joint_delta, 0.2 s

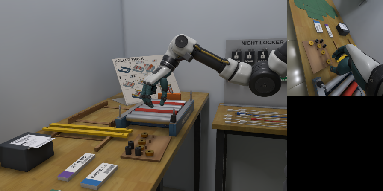R joints 25 22 95 41 -87 -28, 535 -297 143, 0 0 -100, 83 56 0, 29, tips 15 25 125, 24 69 125, 6 69 125, -10 40 66, -21 39 60. Torso joints 409. Base. Camera 372 586 380, 23 -95 -22, -97 -22 -4

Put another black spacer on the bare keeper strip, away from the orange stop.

R499500502500500501501t500500500i500500500m500500500r500500500l500500499 B512499557
